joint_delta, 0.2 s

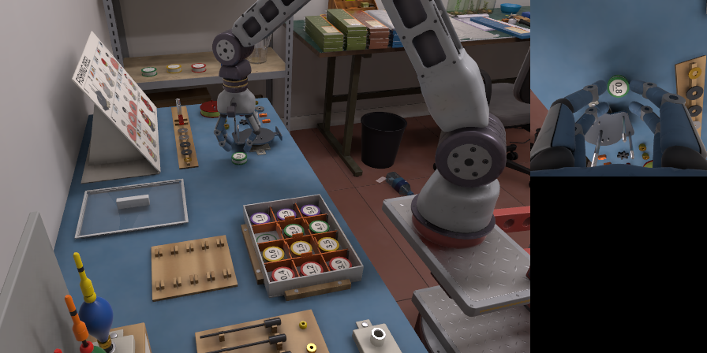R joints 39 27 104 0 49 -21, 736 -336 55, 0 0 -100, 95 -30 -1, 30, tips 19 -23 146, 18 23 146, -18 23 147, -18 -23 147. Torso joints 262. Camera 903 634 583, -20 -82 -54, -97 24 0

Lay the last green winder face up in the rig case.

R500509514503472497501t500500500i500501501m500500500r500501500
